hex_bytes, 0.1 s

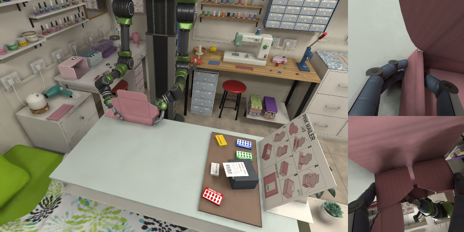R -308 807 1037, 75 66 -11, 28 -16 95, 126, tips 0 -60 149, 12 89 139, -12 93 137. L -115 820 955, -35 69 -63, -94 -25 25, 4, tips 0 16 142, 12 -4 145, -12 -8 144. Base. Camera 1156, 1 63 78, 100 -2 0

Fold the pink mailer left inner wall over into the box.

8008008008008008000E38008008008008008008008008007FB8068078CB7F389DFFF800800800800800800800800800800800800
